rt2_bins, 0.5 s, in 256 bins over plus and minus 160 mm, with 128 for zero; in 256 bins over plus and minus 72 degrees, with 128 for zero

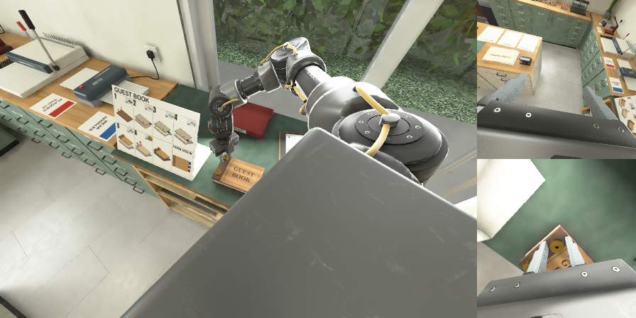R 470 -356 65, 0 0 -100, -13 -99 0, 35. L 399 563 626, 79 26 -56, 31 -95 0, 110. Base. Head -46 56. Camera 100 -51 755, 39 -40 -83, -72 -69 0

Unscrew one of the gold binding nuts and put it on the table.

0 128 128 128 128 128 30 175 128 128 128 128 128 128 0 128 128 128 128 128
